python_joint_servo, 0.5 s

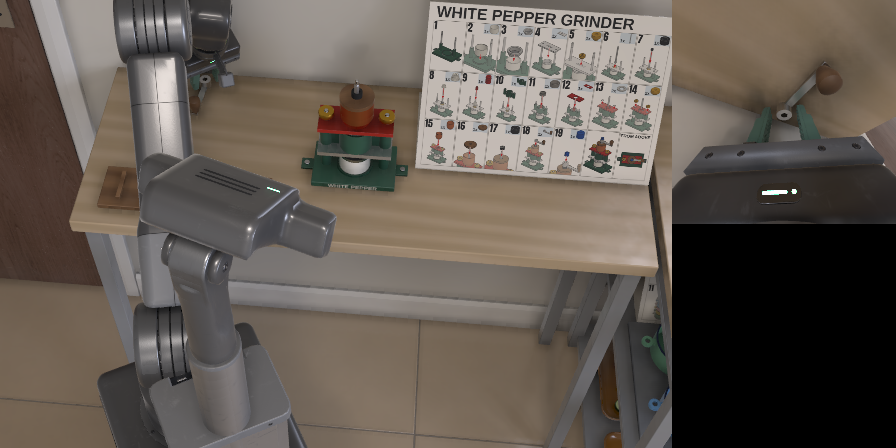R joints 18 58 62 10 44 -30, 699 -244 21, 31 3 -95, -10 99 0, 36. Torso joints 467. Base. Camera -630 86 1372, 54 -25 -80, -41 -91 1
arm.servo_j([0.311, 1.009, 1.087, 0.182, 0.762, -0.527])
arm.gripper.move(0.036)
torso.move(0.467)
base.move(0.000, 0.000, 0.000)

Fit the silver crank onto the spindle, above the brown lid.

arm.servo_j([0.311, 1.012, 1.085, 0.182, 0.763, -0.527])
arm.gripper.move(0.000)
